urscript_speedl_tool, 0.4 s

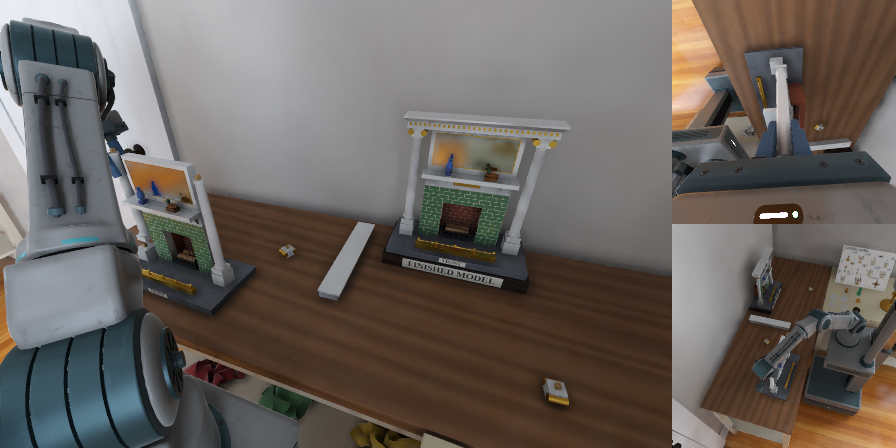R -491 268 687, 35 93 -14, 40 -1 92, 19. Base. Camera 525, -1 52 85, 100 2 0

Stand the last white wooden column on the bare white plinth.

speedl(in_tool([0.010, -0.018, 0.025, 0.00, 0.00, 0.00]), a=5)
rq_move(255)
set_base([0.000, 0.000, 0.000])
